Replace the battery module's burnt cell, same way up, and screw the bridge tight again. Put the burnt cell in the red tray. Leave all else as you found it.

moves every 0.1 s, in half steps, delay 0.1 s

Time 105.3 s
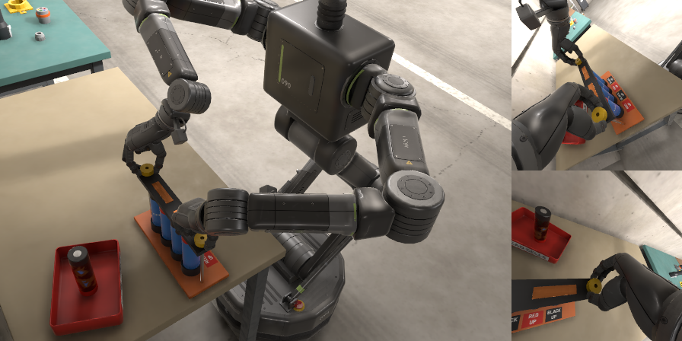C544 R452687440501600499401501510023t516526624i524563625m507564625r490543556l478542551e449613505 L489687392500600499541499409023t516473624i524436625m506436625r490457556l478459551e569636376

R498500508502614500500e536522430 L500500502500614498500
R500500508502614500500e531530440 L500500502500616498500t498481494m500510496
R500502508500614500500e531518452 L500500502500614498500
R502500508500610500500e536504456 L500500504500610498500e420476544
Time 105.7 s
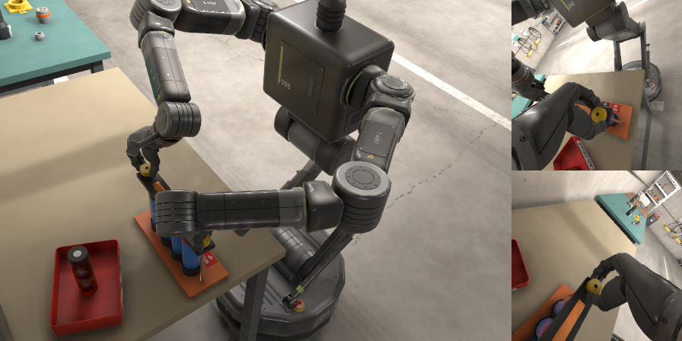C544 R452687441500600500437500578023t515525624i524562625m507563625r490543556l478542551e456617493 L489687392499600500463500407023t516473624i524436625m506435625r490457556l478459551e549635383

R502500506500576500500e524502469 L500500504498574498500
L500498504498532498500
R500500504500506498500
Ri499494498m499491496
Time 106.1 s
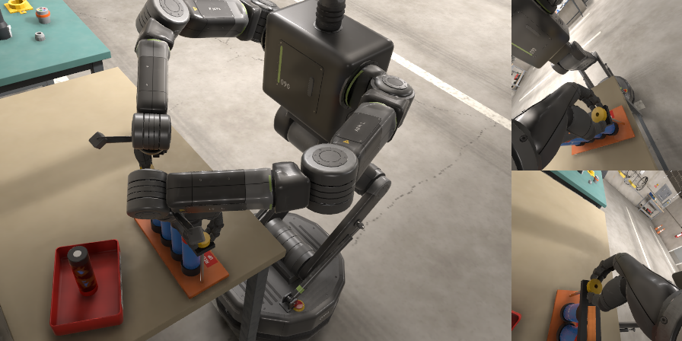C544 R452687441499600500476500597023t515525624i524562625m507563625r490543556l478542551e459616490 L489687392499600500428500430023t515473624i524436625m506435625r490457556l478459551e543632387

L498500504500500498500
hold
hold
R500500506500498498500t501513497i499497499m500495498 L500500504500498500500t499489497i499506498m500506498
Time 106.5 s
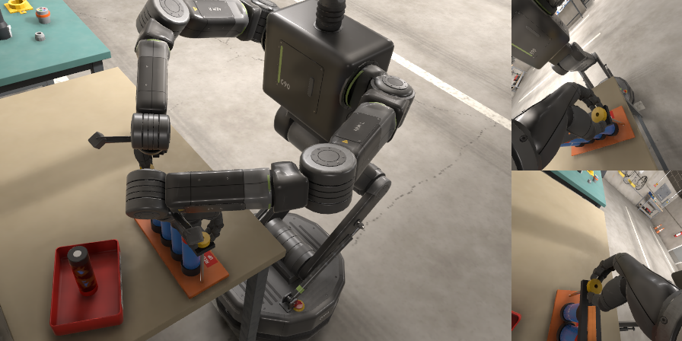C544 R452687441499600500476500597023t515525624i524562625m506563625r490543556l478542551e459616490 L489687392500600500428500430023t515473624i524436625m506435625r490457556l478459551e543632387

R500500504500492498500t500501500i500499500m500499500 L500500502500492500500t500499500i500501500m500501500
R502500502500480498500t500499500i500501500m500501500 L500500502498480500500t500501500i500499500m500499500
R502500500500464498500t500499500i500502500m500502500 L498500500498464500500t500501500i500498500m500499500e516496491
R502500500500432500500t499499500i500502500m500503500 L498500500500432500500t500502500i500498500m500498500
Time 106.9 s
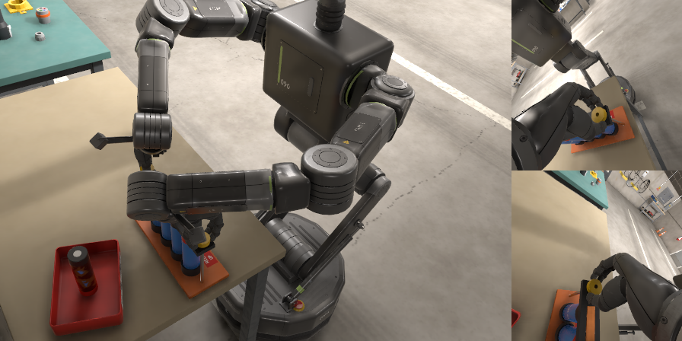C544 R452687441500600500467500594026t515523624i524563625m506564625r490543556l478542551e459615491 L489687392500600500435500424027t515475624i524434625m506433626r490457556l478459551e545632386

R502498502500402500500t499498500i500503500m500503500e490460533 L500498500500402500500t500502500i500498500m500498500
R502498502500386500500t499496500i500507500m500506500r500499502l500499501 L502498502500386500500t500504500i499495500m500495499r500501502l500501502
R502498504500382500500t500497500i500507500m500506500r500498506l500499503 L502496502500380502500i499494500m500495499r500500504l501502505e606498458
R502498504500382500500t501500500r500500505l500499503e458488570 L500496504500378502500i499496500m500497500r500501503l500501504
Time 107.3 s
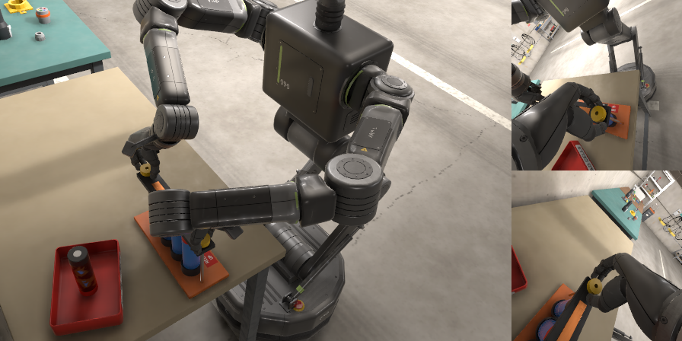C544 R452687441500600500415500553035t515520624i524569625m506570625r490542557l478541552e455608499 L489687391501600499495499400034t515478624i524429625m506429625r490458557l478459552e561632379

R500498504500382500500t500501500r500499503l501498505 L500496504500380502500i500499500r500502506
R500496502500386500500r500500502l501499503 L500494504500386502500i500501500l500500502e601476486
R500500504500390500500t500501500r500500502l500500503 L502498504502388502500r500501505
R500498502500404500500r500500502l500500502 L500496504500402502500r500500502
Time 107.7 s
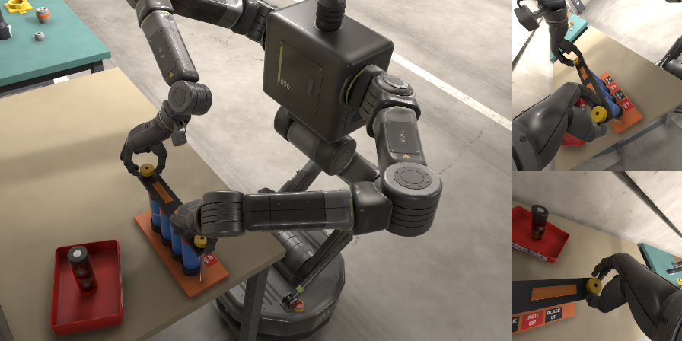C544 R452687441500600500403500474037t515520624i524572625m506573625r490541562l479539556e446607516 L489687391501600499570499429038t515479624i524427626m506427626r490460564l478460556e581627375

R500500504500418500500r500500502e474508572 L500498502500416502500r500500502l500500502e539448510
R498498502500428500500r500500502l501500501 L500496502500426500500
R498498502500430498500r500500502l501500501 L502496502500430500500
R500498502500432498500e487510551 L500496506500432500500l501500501e500468508
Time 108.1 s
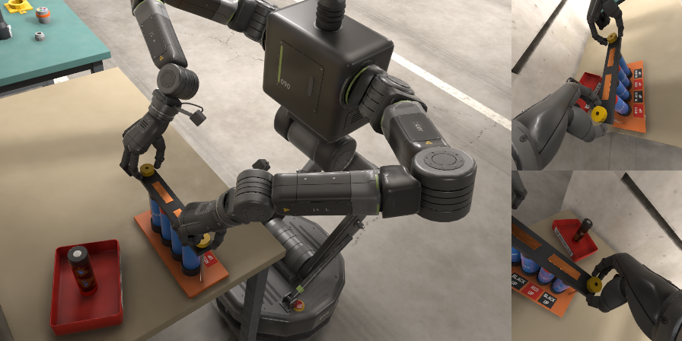C544 R452687441500600501433500426037t515521624i524572625m506573625r490541565l479539558e441609529 L489687391501600500598499479038t515479624i524427626m506427626r490460566l478460558e587617377

R500500504500434500500r500499501l500500501 L500498504500432500500e498490502
R500498504500434500500 L500498502500434502500e492516496
R500498502500436500500 L500498500500434502500l500501501e488528493
R500498500498436500500 L500498500500434502500e479538491
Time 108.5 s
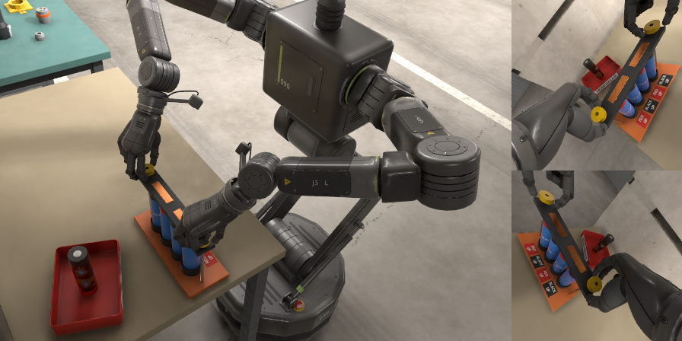C544 R452687441500600501474501403037t515521624i524572625m506573625r490540566l479539560e440610536 L489687392500600500597500525038t515479624i524427626m506427626r490460566l479460559e586618377

R500498502498436500500 L498496500500434500500
R500498502500434500500 L498496502500434500500
R500500504500430500500 L500498502500432500500
R500500502500426500500 L500498504500428500500
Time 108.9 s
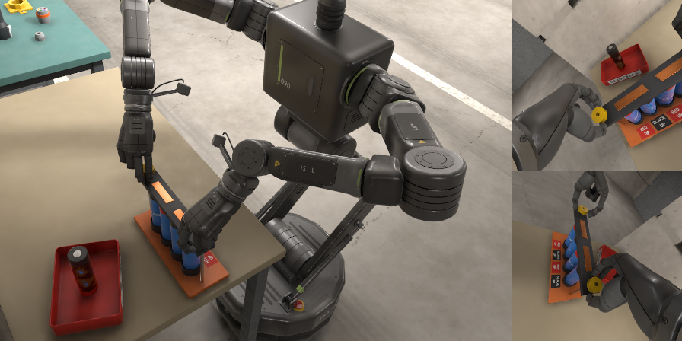C544 R452687441500600501518501402037t515521624i524572625m506573625r490540566l479539560e437619538 L489687392500600500576500566038t515479624i524427626m506427626r490460566l478461560e578621377

R500498502500422500500e491560474 L500498502500422500500
R502498502500410500500 L500498502500410500500
R502498502500396500500 L502498500500396498500e404486531
R502498502500386498500e513540407 L502498502500388498500
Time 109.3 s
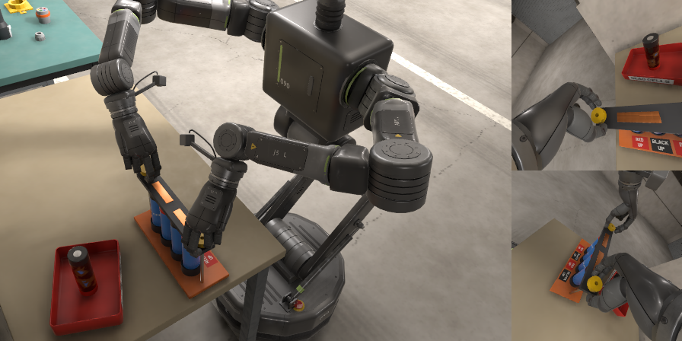C544 R452687441500600501562501422037t515521624i524572625m506573625r490540566l479539560e436628534 L489687392499600500536500593038t515479624i524427626m506427626r490460566l478461560e567620379

R502498500500380500500 L502498502498382498500e404490543
R502496500500380500500 L502498502500382498500e413476551
R504498500500380500500 L502498502500380500500e421466556
R502498502500382502500 L502496500498382500500e437478550
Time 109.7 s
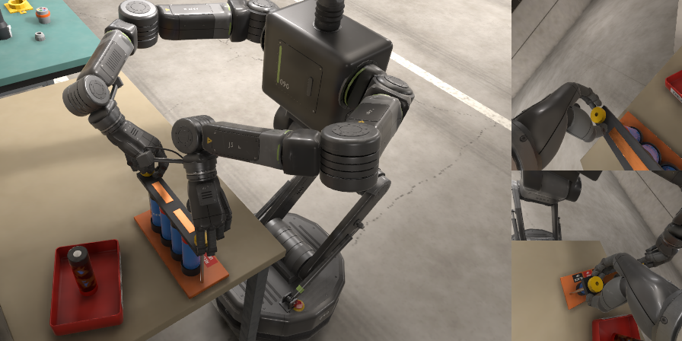C544 R452687441501600500600499502037t515521624i524572625m506573625r490540566l479539560e443635509 L489687392500600500448500585038t515479624i524427626m506427626r490460566l478461560e544615390

R502498502500386502500 L502496502498386500500e450490541
R502496502502422504500 L500496502500424500500e469492528
R502496502502466504500 L500496502500468500500
hold
